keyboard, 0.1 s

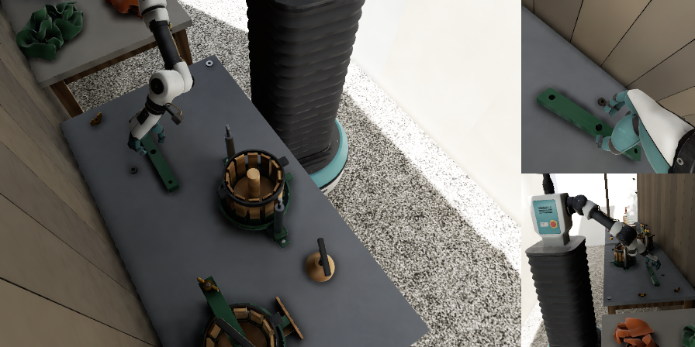R -346 1032 675, 0 100 0, -85 0 -53, 47, tips 15 16 124, 24 78 125, 7 78 125, -10 40 66, -21 39 60. Base. Camera 1104, -1 87 48, 100 1 0

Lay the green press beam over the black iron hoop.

> a1 f4 w1
